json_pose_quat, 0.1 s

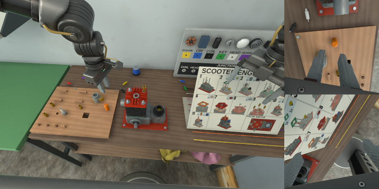R 429 -341 266, 0 0 -100, -76 -65 0, 110. L 491 184 174, 0 -1 -100, -94 34 0, 25. Base. Camera 125 4 607, 61 3 -79, 5 -100 0
{"right": {"position": [0.429, -0.341, 0.266], "rotation": [0.001, 0.909, -0.417, 0.000], "gripper": 0.110}, "left": {"position": [0.491, 0.184, 0.174], "rotation": [0.001, 0.575, -0.818, 0.002], "gripper": 0.025}, "base": [0.000, 0.000, 0.000]}

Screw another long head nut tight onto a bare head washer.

{"right": {"position": [0.428, -0.341, 0.266], "rotation": [0.001, 0.909, -0.417, 0.001]}, "left": {"position": [0.491, 0.232, 0.160], "rotation": [0.001, 0.644, -0.765, 0.002]}}
